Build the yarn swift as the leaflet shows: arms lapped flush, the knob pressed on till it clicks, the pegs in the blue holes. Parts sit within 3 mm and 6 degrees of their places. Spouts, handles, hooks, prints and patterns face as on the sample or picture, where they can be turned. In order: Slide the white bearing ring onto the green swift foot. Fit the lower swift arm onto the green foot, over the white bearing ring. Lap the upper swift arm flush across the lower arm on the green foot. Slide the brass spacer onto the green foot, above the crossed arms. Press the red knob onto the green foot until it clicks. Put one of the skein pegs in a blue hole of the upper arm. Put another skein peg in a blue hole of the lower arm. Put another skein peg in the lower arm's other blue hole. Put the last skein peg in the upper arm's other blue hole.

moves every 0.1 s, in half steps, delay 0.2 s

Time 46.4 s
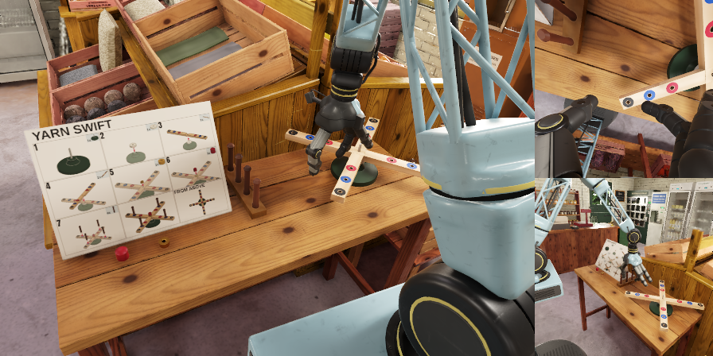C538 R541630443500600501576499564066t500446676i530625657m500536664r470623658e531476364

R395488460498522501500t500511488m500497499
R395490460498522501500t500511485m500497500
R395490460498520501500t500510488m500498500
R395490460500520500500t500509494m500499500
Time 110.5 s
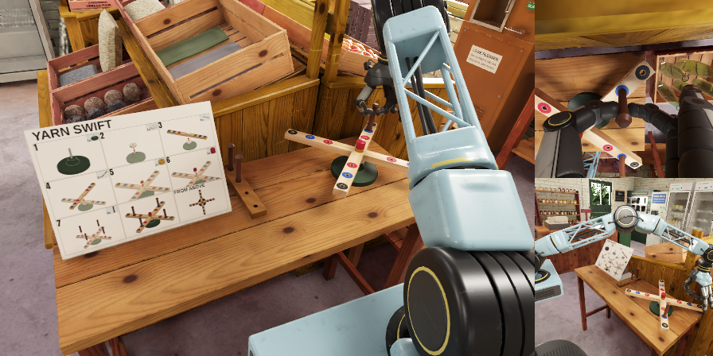C538 R595641528499600494599502517009t500481656i530603673m500514659r470595676e561540427

R500502500498592494500
R500502500498584494500
R500504500497570497500
hold
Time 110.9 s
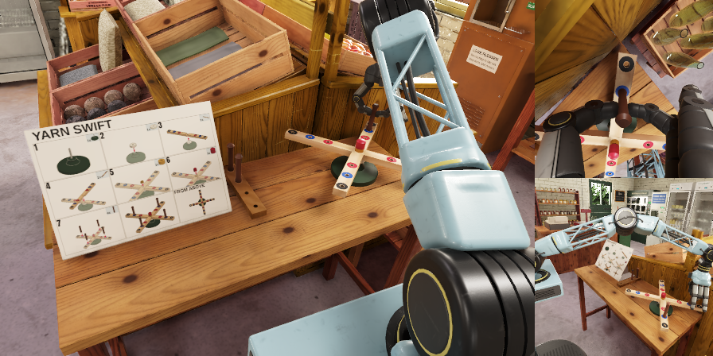C538 R595642528499600492588498453009t500481656i530603673m500514659r470595676e558543428

R500502500500488500500
R500502500501448502500e500498500
R500502500502424506500
R500502500502412506500
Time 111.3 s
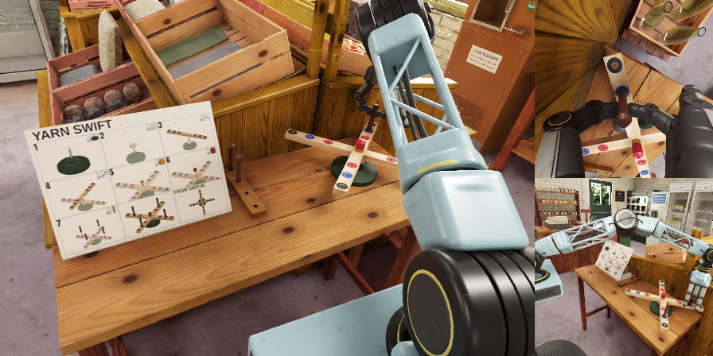C538 R595642528499600492582496442009t500481656i530603673m500514659r470595676e558543429

R500502500504408507500
R500502500504408507500
R500502500504410505500
R500502500504414505500
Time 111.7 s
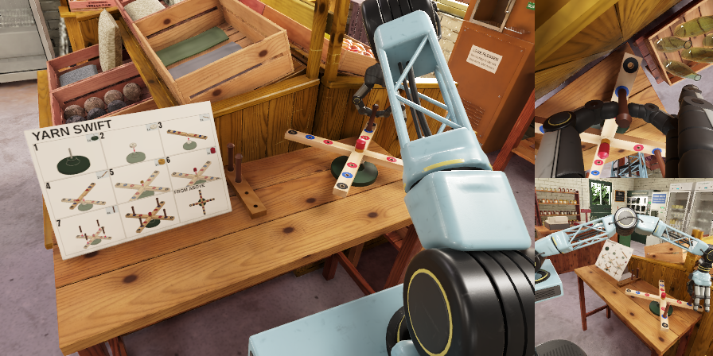C538 R595642528499600493600501501009t500481656i530603673m500514659r470595676e561541428

R498502501502426506500
R502502499501452504500
R500502500500500500500
R499502498499544496500
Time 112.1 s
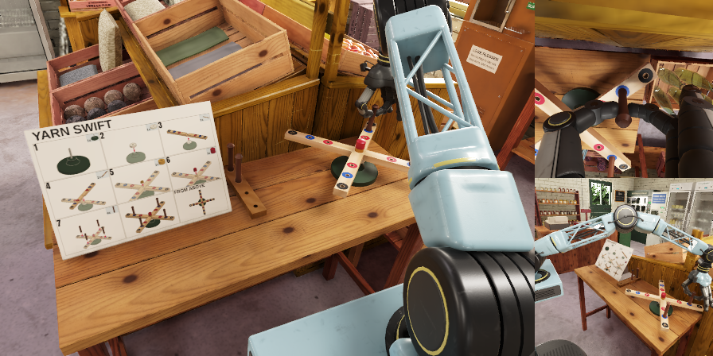C538 R595642528499600494584504555009t500481656i530603673m500514659r470595676e564538427

R500502500498572494500
R499502498498586494500e476516509
R499502498496590495500
R500502500498590494500
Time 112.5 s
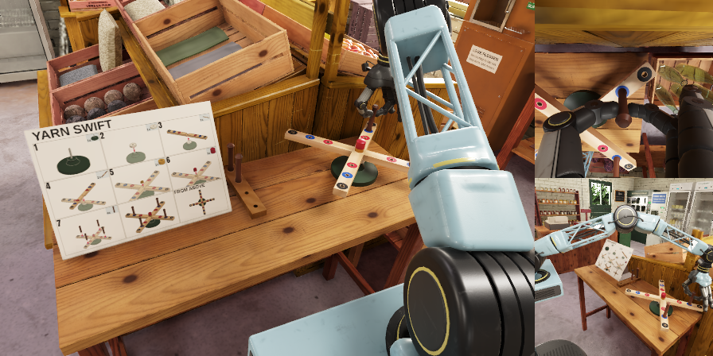C538 R595642528499600494597502525009t500481656i530603673m500514659r470595676e561540427

R500502500498582494500
R499502498496568495500
R500502500497542497500
hold
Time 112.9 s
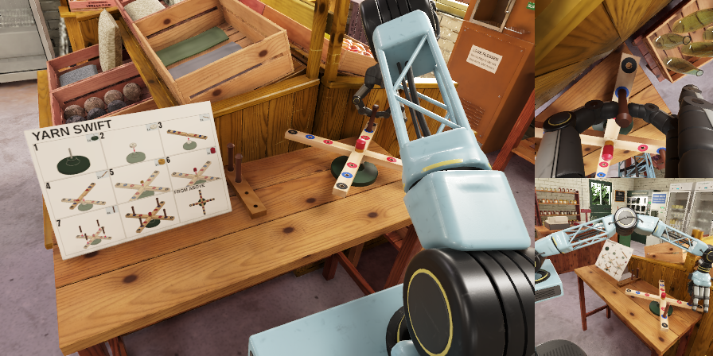C538 R595642528499600492592498460009t500481656i530603673m500514659r470595676e558543428

R498500501500504500500
hold
hold
R500496497502500499500
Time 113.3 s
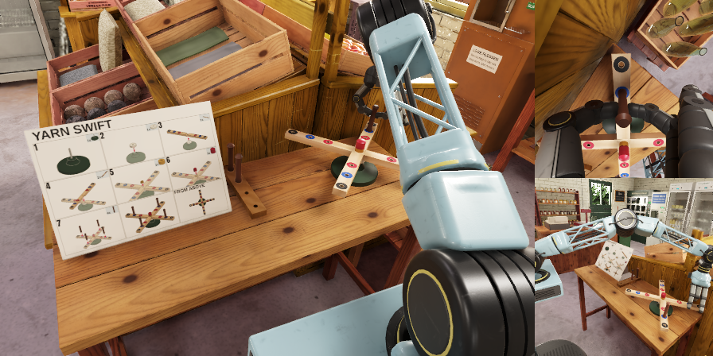C538 R595643528499600492588497453009t500481656i530603673m500514659r470595676e558544429

R499494496506500498500
R496490495507500496500
R496488495507500496500
R499488496507500496500
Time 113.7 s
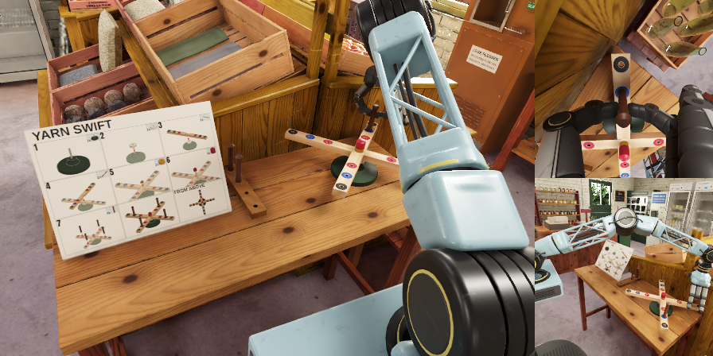C538 R595642528499600494588498453009t500481656i530603673m500514659r470595676e556540427

R499490496t500507497i500504498m500486492
Rt500502499i500501499m500495498
R500498500502500499500t500499500i500499500m500499500
Rm500501500
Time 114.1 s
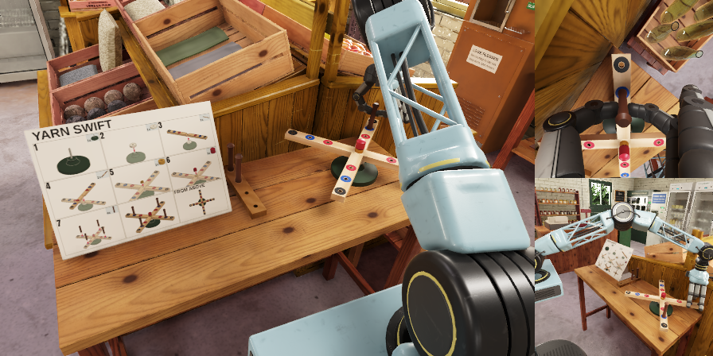C538 R595640527501600498588498453010t500481657i530604673m500514659r470595676e553536425

Ri500500501
Rt500499499i500501500m500501499
Rt500497499i500503498m500503499r500504498
Rt500496500m500504500
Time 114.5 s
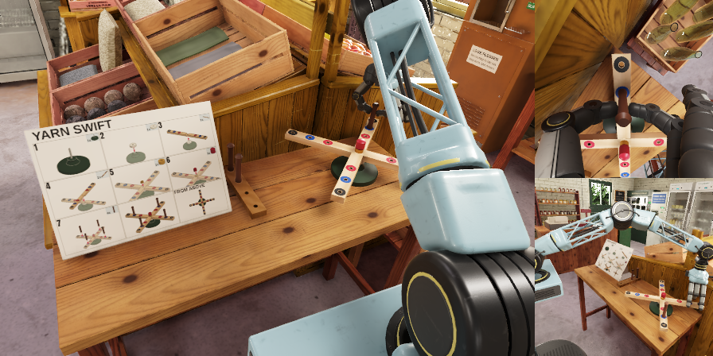C538 R595639527502600499588498453013t500479657i530603673m500516660r470595676e553535425

Rm500504500
Rt500499501i500508495r500514492
R500498500i500516489m500502501r500516490
R500488500t500497501i500514490m500504501r500516490
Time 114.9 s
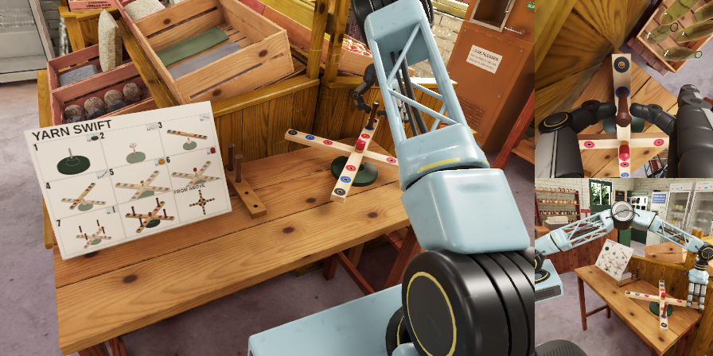C538 R595640527502600499588498453021t500476657i530601674m500520659r470601673e553535425

R500476500i500515488r500514490
R500458500i500513490r500511492
R499448498r500507494
R492450496i500506495
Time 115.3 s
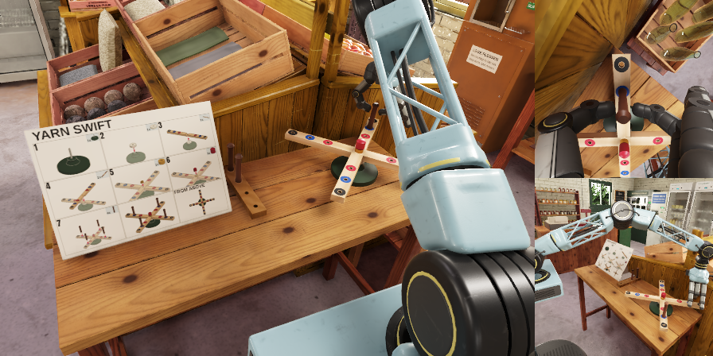C538 R595636527502600499588498453026t500474657i530613667m500524660r470619662e553533424

R481464490i500505496
R457482476500500503500i500504496r500501499
R434494464501500504500e449456469
R415500453504498505500
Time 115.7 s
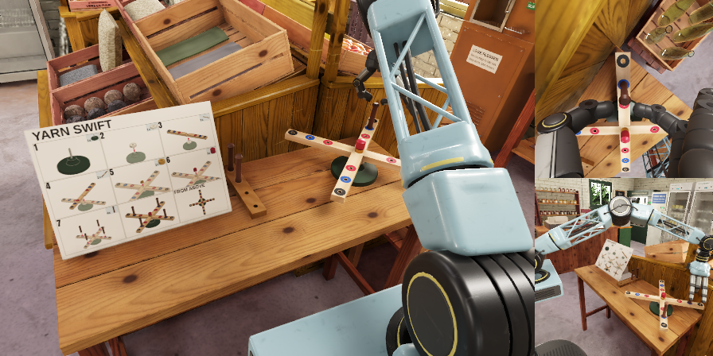C538 R592628526502600499588498453028t500473657i530622660m500524660r470624657e550527421

R406508448504498505500
R403512445501500504500
R403512445501500504500
R404512446501500504500
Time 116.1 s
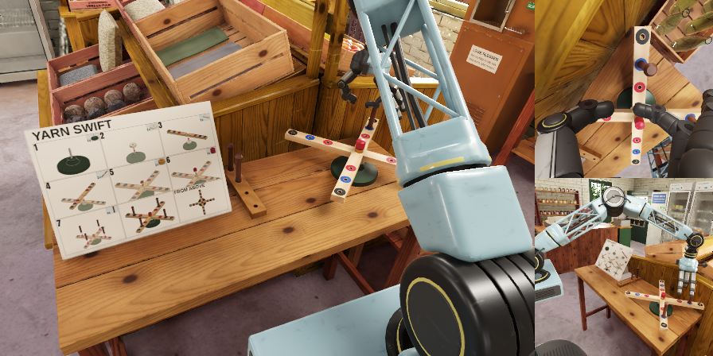C538 R574628516498600502588503454028t500473658i530624657m500524660r470624657e538516412

R404512446502500506500
R404514446502500506500
R403514445502500506500
R403512445501500504500
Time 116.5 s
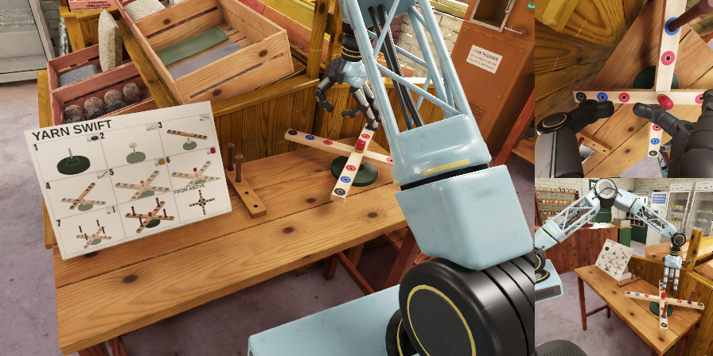C538 R554631505494600504588507453028t500473658i530624657m500524660r470624657e528507402

R404512446501500504500e457476457
R404514446502500506500e459478459
R404514446502500506500
R404512446502500506500
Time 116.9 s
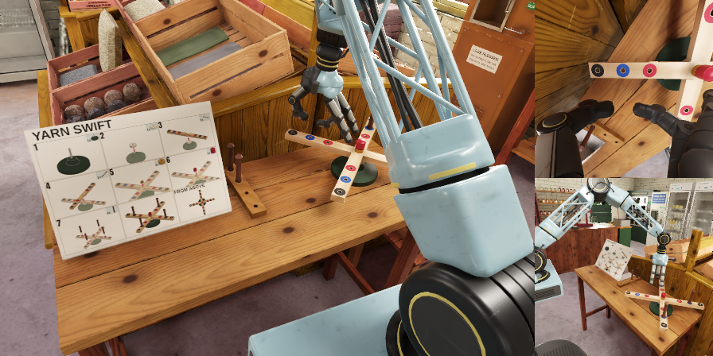C538 R534634493491599505588511453028t500473658i530624657m500524660r470624657e520502393

R403512445502500506500
R403512445502500506500
R406512445501500504500
R406512448501498504500
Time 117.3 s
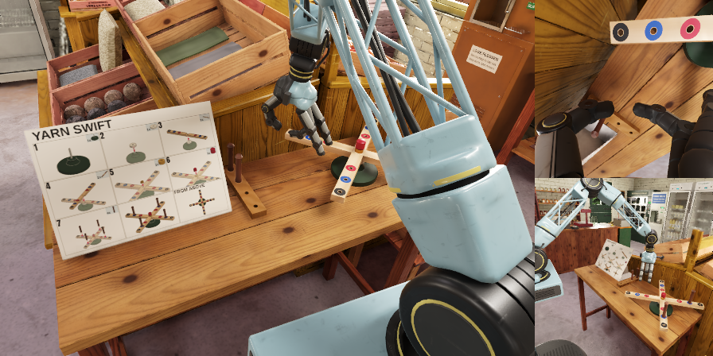C538 R511637480486599508587516453028t500473658i530624657m500524660r470624657e513497384

R410514450502498506500
R423512457502500506500
R440508464
R457504476
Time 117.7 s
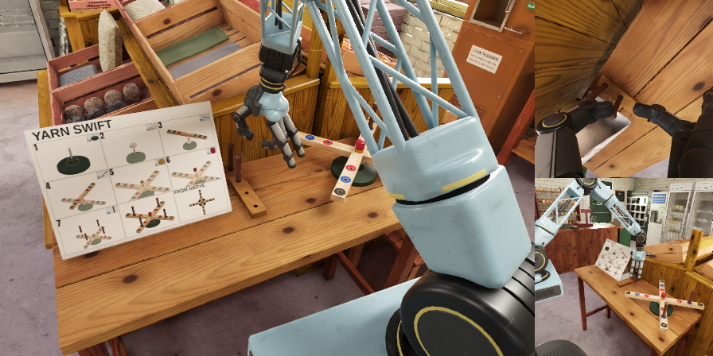C538 R493640470483598509587519454028t500473658i530624657m500524660r470624657e508495377

R475504485501500502500
R489502493
hold
hold
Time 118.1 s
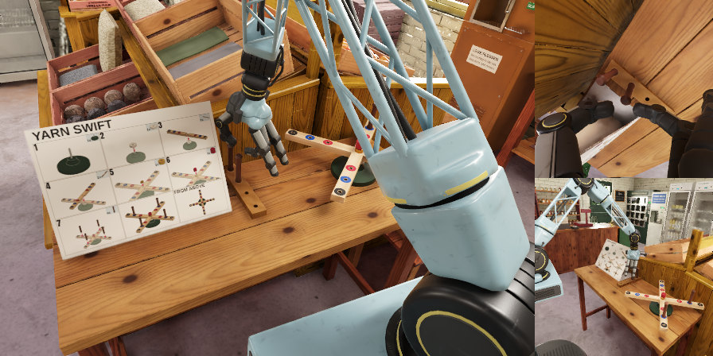C538 R487641467482598510586520454028t500473658i530624657m500524660r470624657e506494375

hold
R501510502
R500522500
R500538500
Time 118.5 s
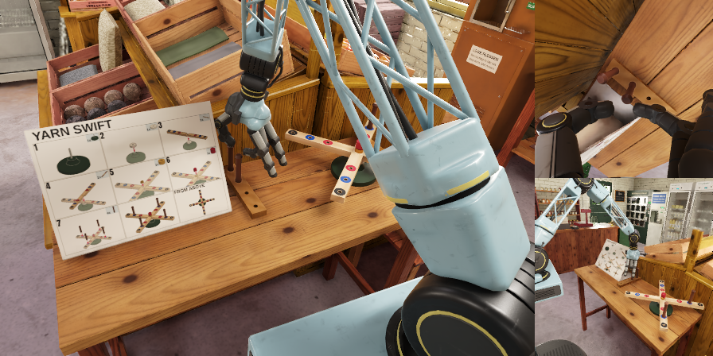C538 R487641466482598510586521454028t500473658i530624657m500524660r470624657e505495375

R502544499t500502500m500498500
R502548499t500501500m500499500
R501544502t500503499i500498502m500495498r500498502
R500532500t500501500i500501500m500499500r500501500
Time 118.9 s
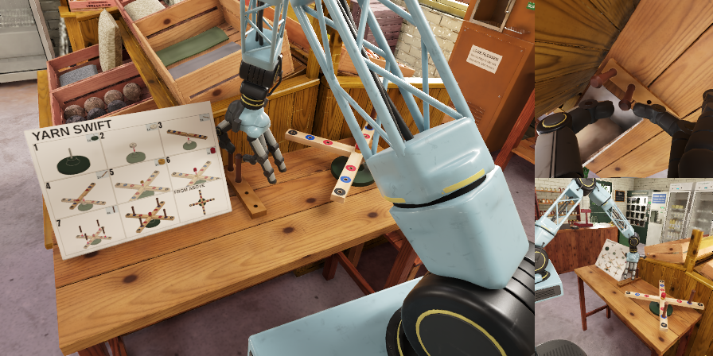C538 R487649466482598510586520454026t500474658i530624657m500523660r470624657e504499380

R500522500m500499500
Rt500504498i500497503m500493497r500498502
Rt500501500i500499500m500499500r500499500
Rt500501500m500499500
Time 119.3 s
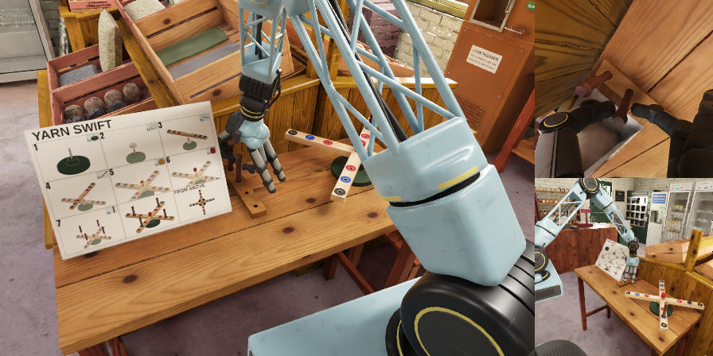C538 R487655466482598510586521454023t500475657i530624657m500521660r470625657e504501382

Rt500503499i500499500m500496499r500499501
Rt500502501i500504496m500498501r500504496
Rt500504501m500497501
Rt500501500m500499500r500504496
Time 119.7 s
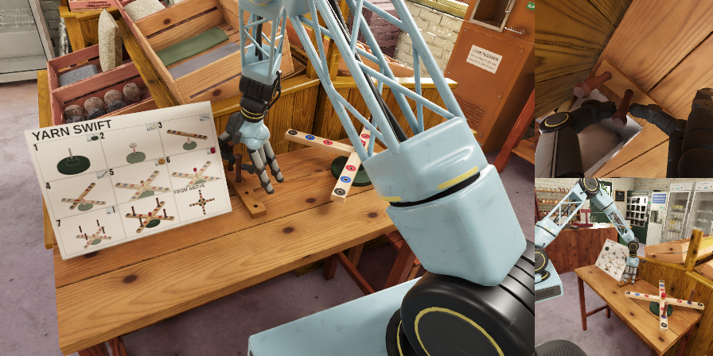C538 R487655466482598510586521454015t500478657i530618663m500516658r470620661e504501382

Rt500505498i500503497m500492496r500501499
Rt500509495i500499501m500485492r500498502
Rt500510495i500495504m500484491r500494504
R500500500t500511495i500494504m500482491r500493505
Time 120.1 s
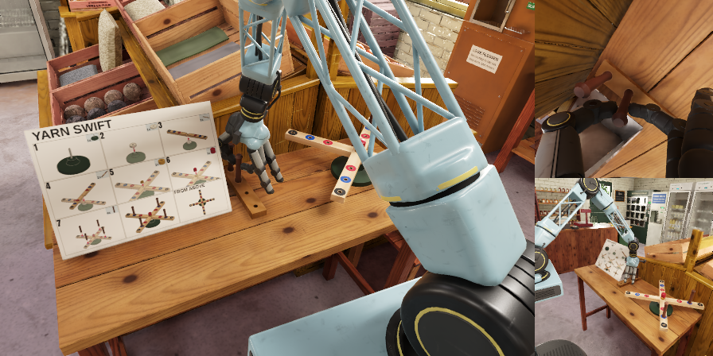C538 R487655466482598510586521454013t500479657i530618663m500516659r470619662e504501382

Ri500494504m500482490r500493505
Ri500494504r500492505
Ri500492505r500492505
R500494500i500492505r500493504
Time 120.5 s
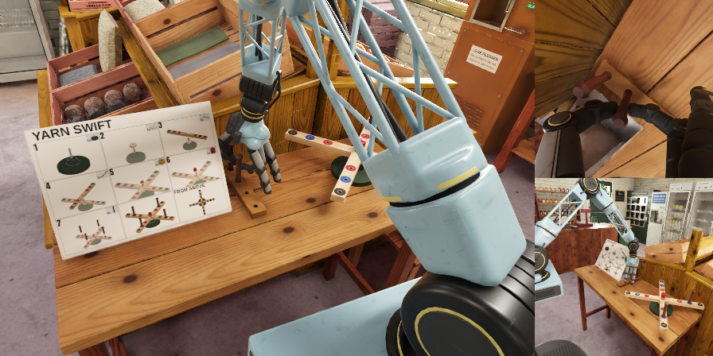C538 R487655466482598510586520454012t500481657i530611668m500516659r470611668e504501382

R500484500r500493504
R500472500i500496502r500494503
R502462499
R519456498500498500500i500497501m500481489r500496502
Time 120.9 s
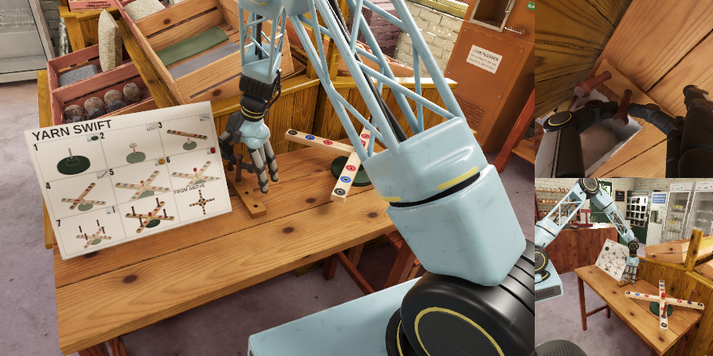C538 R487653466482598510586520454012t500481657i530603673m500516659r470602673e504500381

R545450492497494497500t500510496i500497501m500481490r500496501
R577452486496492493500i500497501r500497501
R597460483497490490500i500496502r500498501e528470480
R607468482497490490500e529474484
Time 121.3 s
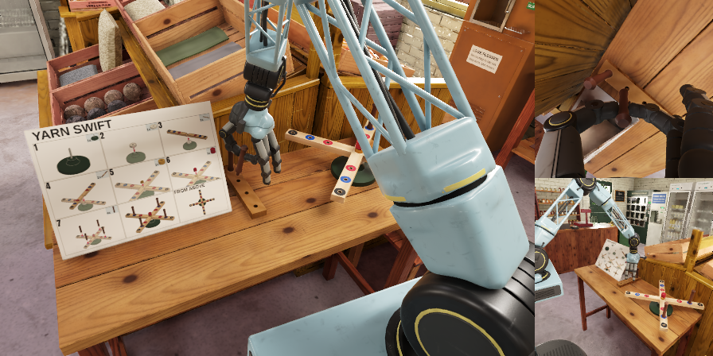C538 R493644465483598509588519456009t500482656i530598675m500515659r470596676e509493376

R611474481495488488500e532476489
R613474480495488488500e535478492
R611474481495490488500
R610476480495490488500
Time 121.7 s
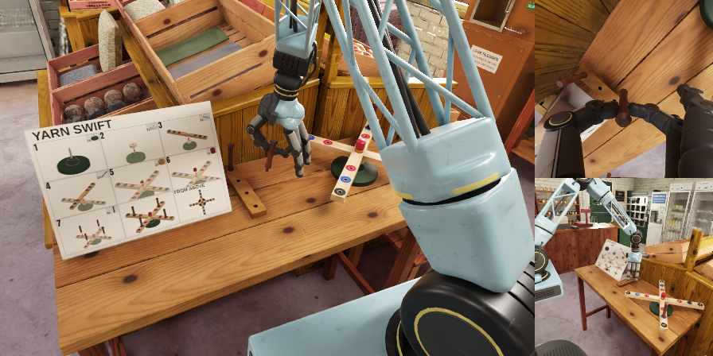C538 R515637461490599506592511463009t500482657i530595676m500515660r470595676e516488374

R611476481495488488500
R611476481494488489500
R611476481494490489500i500499500m500481488
R600484483495490488500
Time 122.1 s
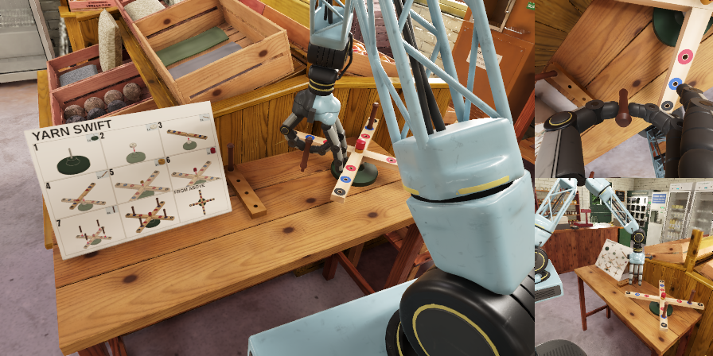C538 R539632457497600503595503470009t500482657i530595676m500515660r470595676e524484372

R585496484497492490500
R561508489496494493500
R535516495
R513514497497498497500
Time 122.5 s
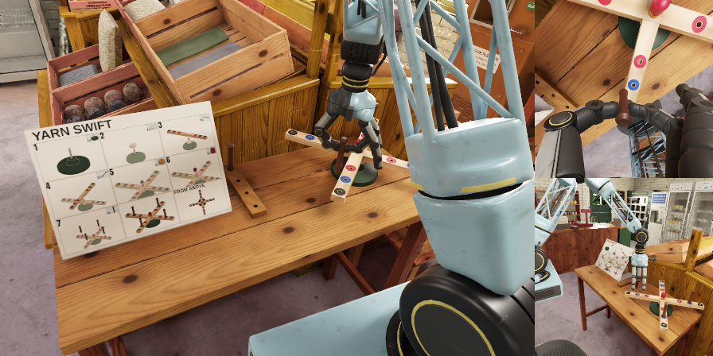C538 R560630453504600499597496477009t500482657i530594676m500515660r470595676e529482373

R502508499
hold
hold
hold
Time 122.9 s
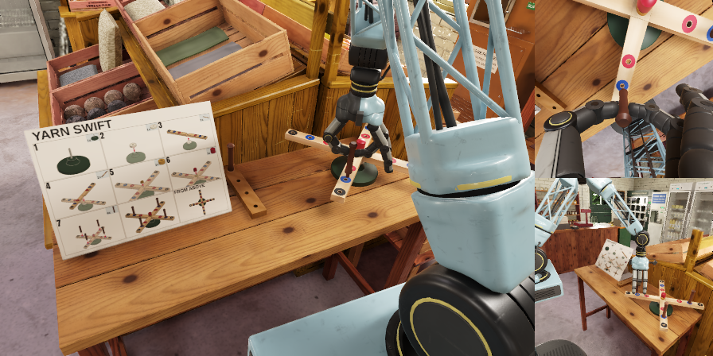C538 R561632453505600498597495478009t500482657i530594676m500515660r470595676e528484375

R501502502503500503500
R504506505502500506500
R505510506502500506500
R504512505502500506500
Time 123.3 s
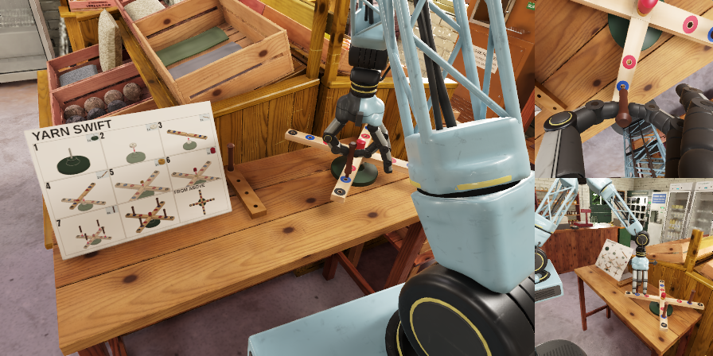C538 R562632453503600499597497478009t500482657i530594676m500515660r470595676e530483375

R501512502
R502508499
R499508498503500500500
R499506498
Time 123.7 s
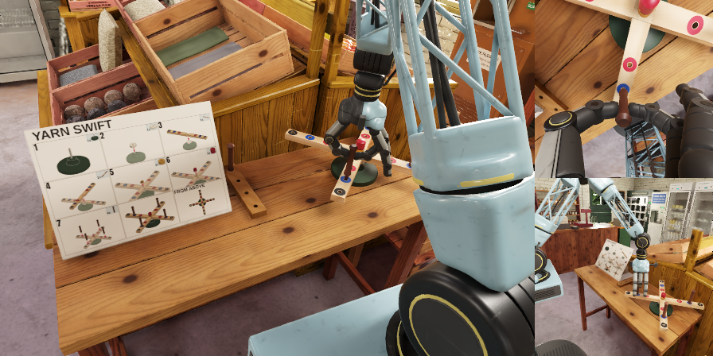C538 R562635454501600500598499478009t500482657i530594676m500515660r470595676e532484377

R500506497504500499500t500509496m500480487
R499506496
R497504497502500499500
hold
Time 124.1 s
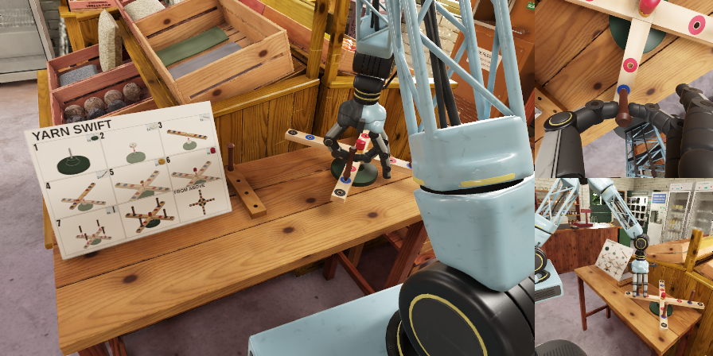C538 R562636454501600503598500478009t500482657i530594676m500515660r470595676e532484377

hold
R499506496506500498500
R498512494509496495500
R498510494506472495500
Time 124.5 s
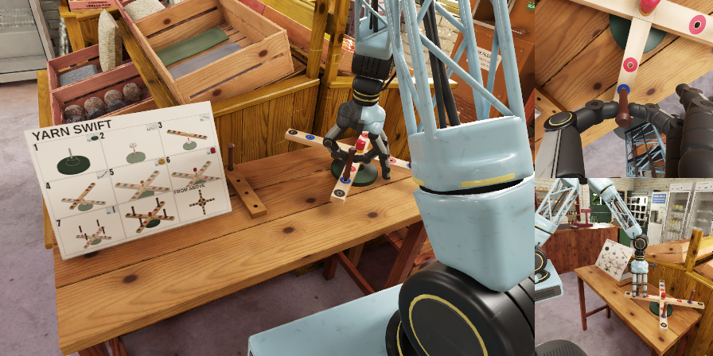C538 R562637453502600504597499478009t500482657i530594676m500515660r470595676e531483376

R499504498501444494500
R501502502498420494500
R500500500498404494500
R500502500498396494500
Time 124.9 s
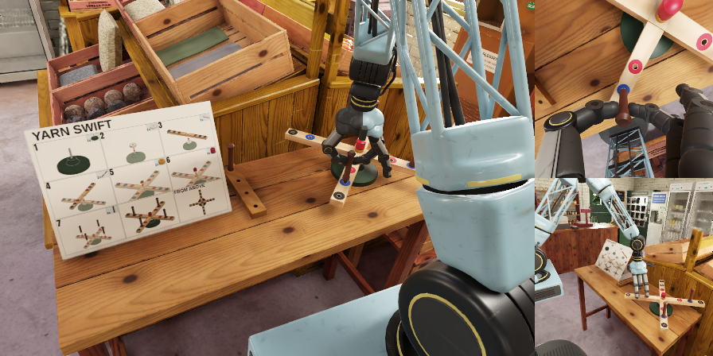C538 R561638453504600507599495513009t500482657i530594676m500515660r470595676e535482375

R502502499495396494500
R500500500495396494500
R498500501498394494500
R500502500498394494500
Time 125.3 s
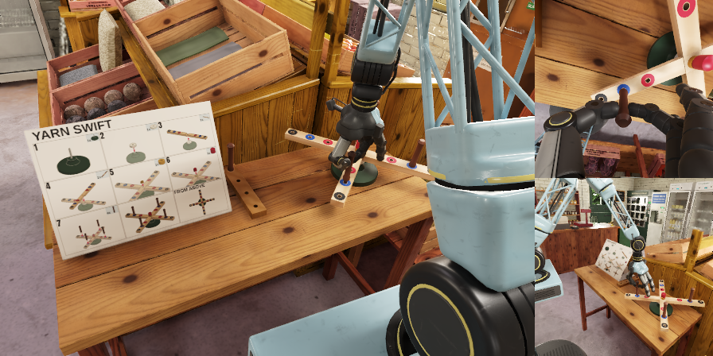C538 R561638453503600507563493577009t500482657i530594676m500515660r470595676e545480376

R500502500498396494500
R501502502496396493500t500508497m500480486
R503502500496396493500
R500502500496396493500
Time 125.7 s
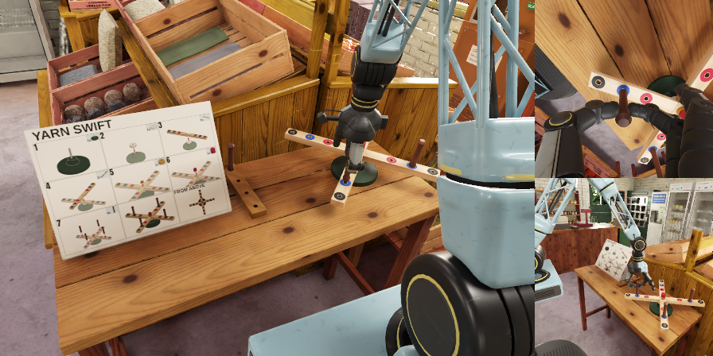C538 R561639453503600507491493599009t500482657i530594676m500515659r470595676e555479376

R500502500498396494500
R500502500498394494500
R500502500496394493500
R500502500496396493500
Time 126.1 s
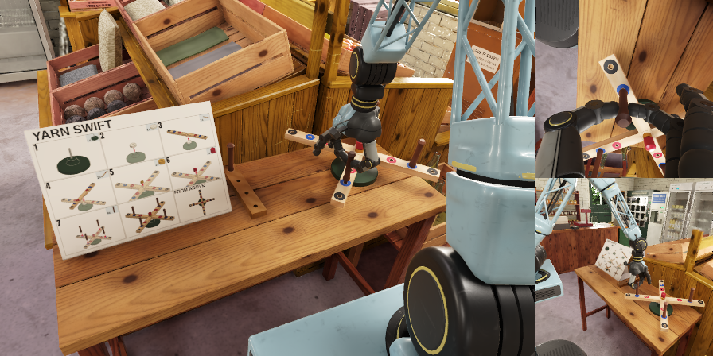C538 R561639453503600507425497566009t500482657i530594676m500514659r470595676e564479377

R498502501496396493500
R501502502498396494500
R500502500496402495500
R500502500496416495500
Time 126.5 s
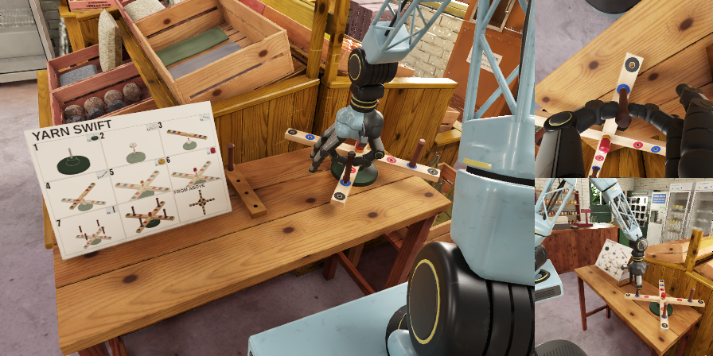C538 R561639453503600507400503496009t500482657i530594676m500514659r470595676e573480377

R500502500499452496500
R500502500501510502500
R500502500502562506500
R500502500502592506500
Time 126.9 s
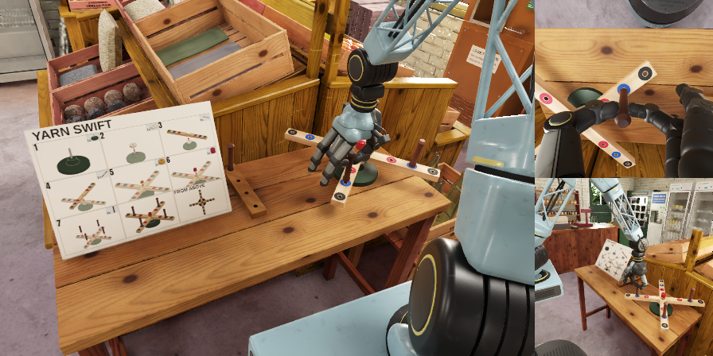C538 R561639453503600506407505463009t500482657i530594676m500514659r470595676e577480378

R498502501502602506500
R500502500502606506500
R501502502504606507500
R500502500504606507500
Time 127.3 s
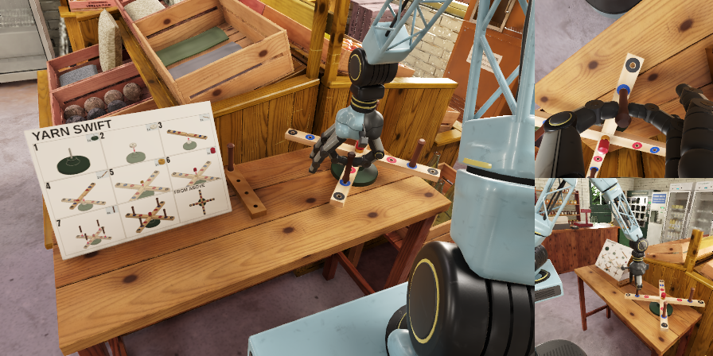C538 R561639453502600506405500532009t500482657i530594676m500514659r470595676e569480377

R500502500504606507500
R500504500502608506500
R500504500502608506500
R500502500504610507500
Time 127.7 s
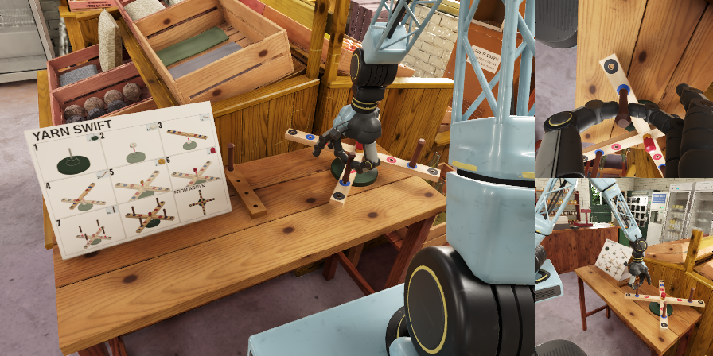C538 R561640453502600507455495589009t500482657i530594676m500514659r470595676e560479377

R502502499504610507500
R502504499504610507500
R499504498502610506500
R500504500502610506500
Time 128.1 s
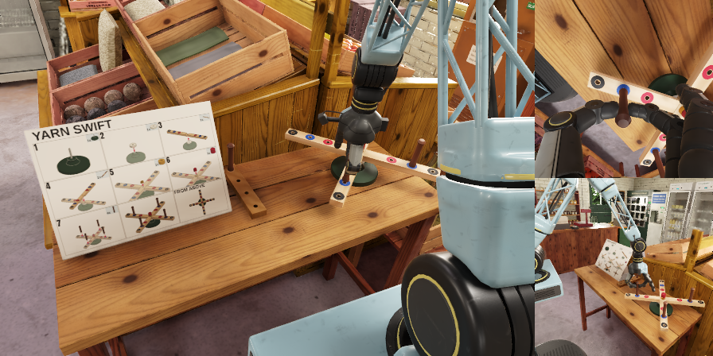C538 R562640453502600507533492594009t500482657i530594676m500514659r470595676e550480377

R500504500504610507500
R500504500504610507500
R500502500502600506500
R500502500502584506500
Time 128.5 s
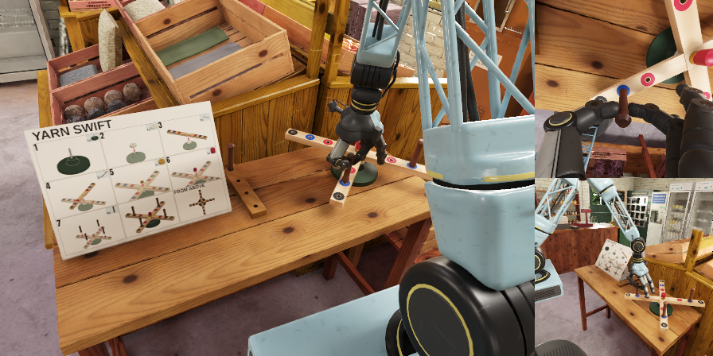C538 R562640453503600507591494541009t500482657i530594676m500514659r470595676e540482377

R500502500501554504500
R502502499501524502500
R500502500t500508498m500480485
hold
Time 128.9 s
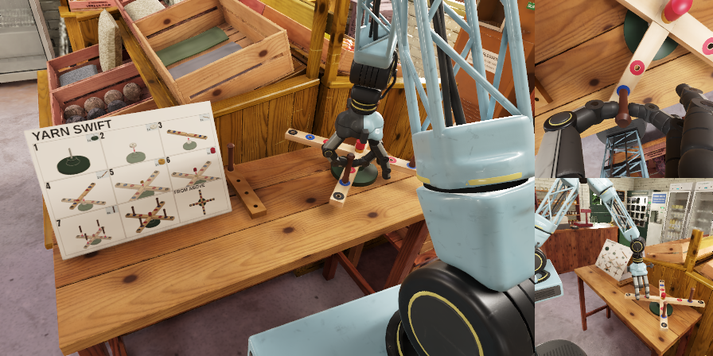C538 R562640453503600507600497500009t500482657i530594676m500514659r470595676e534483377

R500502500499498498500
R500502500499478498500
R500502500499450496500
R503502500498420494500
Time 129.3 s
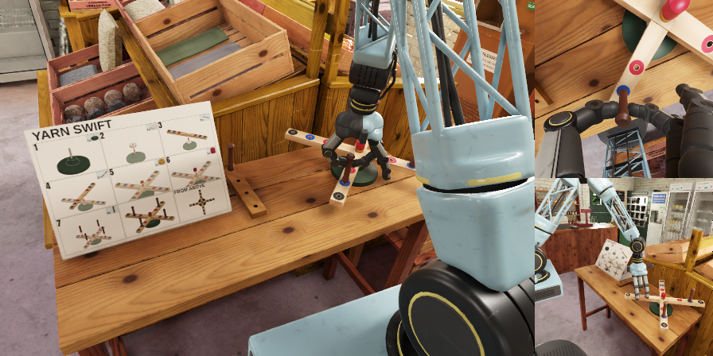C538 R561640453503600507600497505009t500481657i530594676m500514659r470595676e535483377

R500502500496402493500
R500502500496392493500
R500502500498390494500
R500502500498390494500
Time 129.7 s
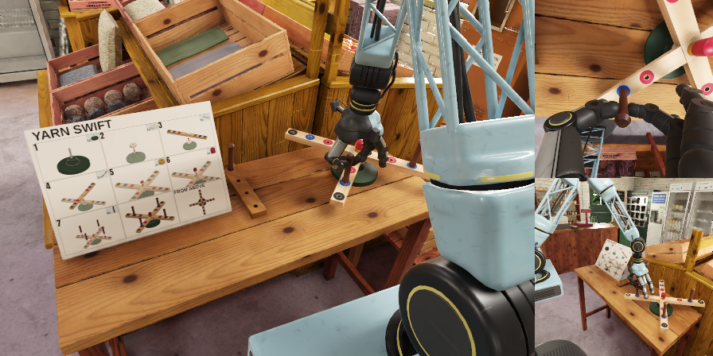C538 R561641453504600507575493565009t500481657i530594676m500514659r470595676e543481377

R500502500496390493500
R500502500496390493500
R501502502496390493500
R501502502496392493500
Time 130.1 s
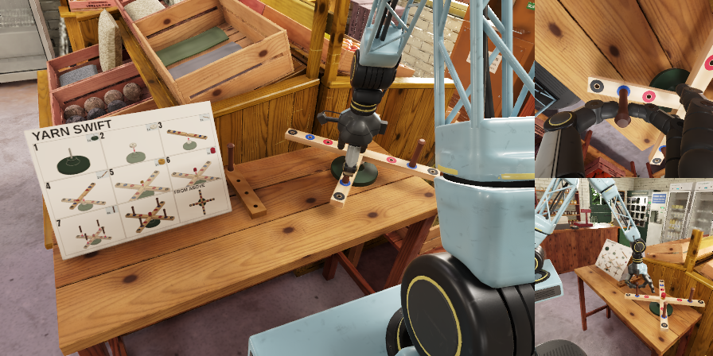C538 R561641453503600507505493600009t500481657i530594676m500514659r470595676e554480378

R500502500498404494500
R498502501497424497500
R500502500499478498500
R500502500500536503500
